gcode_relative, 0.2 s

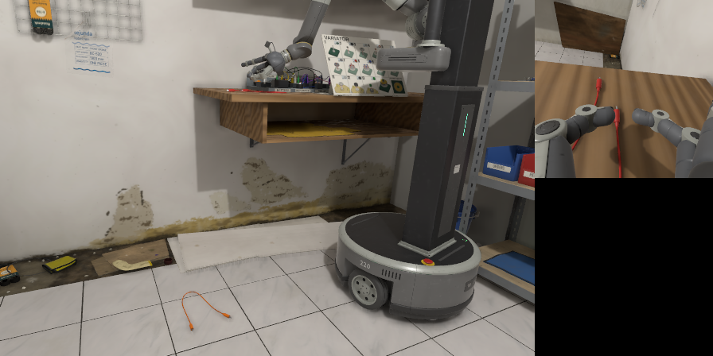R 630 432 925, 44 74 -51, 90 -39 21, 22, tips 0 -24 158, 30 125 157, 0 21 160, -30 125 157. Base. Camera -717 1423 928, 74 -61 -28, -63 -78 3

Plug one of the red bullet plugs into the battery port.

G91 G1 X0.5 Y0.2 Z-9.1 A0.5 B0.6 C0.4 S21.8
